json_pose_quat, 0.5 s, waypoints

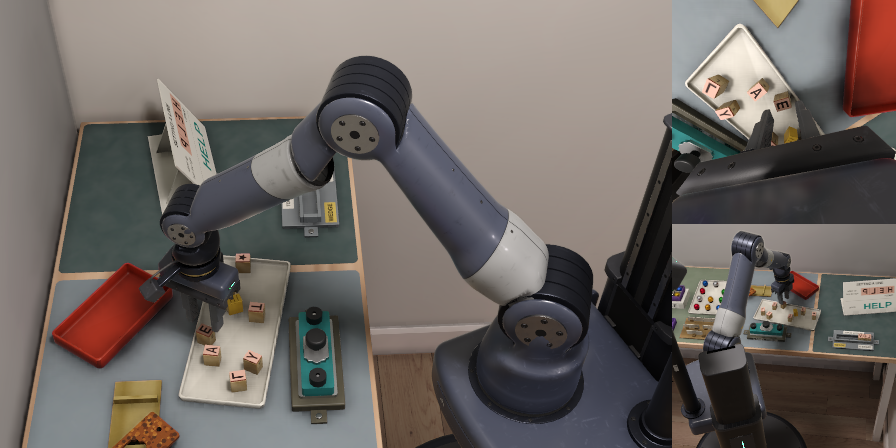R 439 -309 59, 0 0 -100, 63 -77 0, 34. Base. Camera 670 630 1252, -30 -63 -72, -91 42 2
{"arm": {"position": [0.439, -0.309, 0.059], "rotation": [0.001, -0.942, -0.335, 0.002], "gripper": 0.034}, "base": [0.000, 0.000, 0.000]}

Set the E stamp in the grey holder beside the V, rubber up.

{"arm": {"position": [0.440, -0.307, 0.035], "rotation": [0.007, -0.941, -0.340, -0.001]}}
